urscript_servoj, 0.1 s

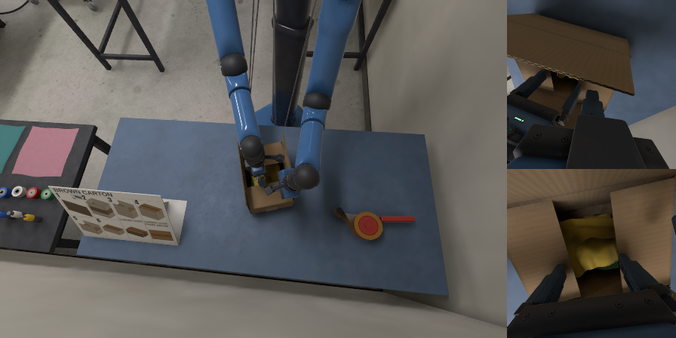R joints -40 36 56 5 -88 92, 510 166 112, -1 11 -99, 80 60 6, 94. L joints 15 22 88 22 -111 121, 554 262 171, 6 -35 -93, 78 60 -18, 0. Torso joints 767. Base. Camera 792 347 1067, -28 -21 -94, -47 88 -6
servoj([-0.6914, 0.6267, 0.9807, 0.0882, -1.5446, 1.6127]) # right
rq_move(0) # right
servoj([0.2642, 0.3755, 1.5385, 0.3885, -1.9287, 2.1199]) # left
rq_move(255) # left
set_torso([0.767])
set_base([0.000, 0.000, 0.0000])

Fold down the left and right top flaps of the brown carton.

servoj([-0.6920, 0.6527, 0.9255, 0.0847, -1.5312, 1.6102]) # right
servoj([0.2939, 0.3273, 1.6827, 0.3884, -1.9363, 2.0910]) # left
rq_move(203) # left
set_base([0.000, 0.000, -0.0001])
